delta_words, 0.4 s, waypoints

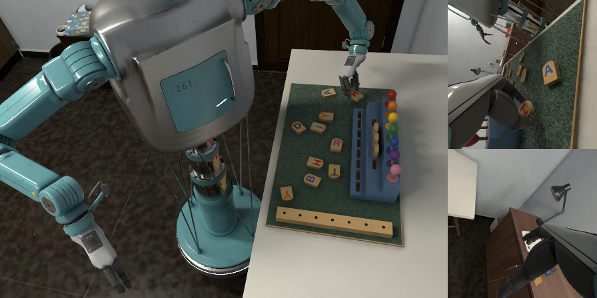R -365 850 355, 0 100 0, 53 0 -85, 96, tips 15 -12 123, 21 106 124, 4 106 125. L 362 1036 1071, 24 90 -35, 70 9 70, 19, tips 15 -23 124, 15 -70 125, 7 -44 70. Camera 1086, -9 77 63, 99 12 0

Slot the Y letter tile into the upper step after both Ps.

R right 0 L right 1 up 33 near 19 tipnear 19 ccw 22 tipleft 16 close 15t501490498i501509498m500500495
